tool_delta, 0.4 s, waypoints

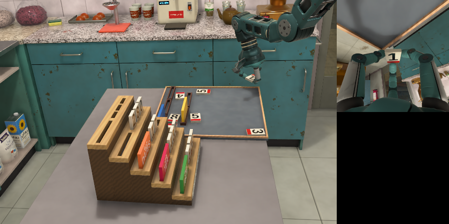R 307 585 1409, 17 89 43, -23 -38 89, 35, tips 0 -27 153, 25 14 152, -18 11 150. Base. Camera 644, -3 46 89, 100 6 0

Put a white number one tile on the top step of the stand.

R519521503508488585485t500504499i494496498m500500500 B500500500
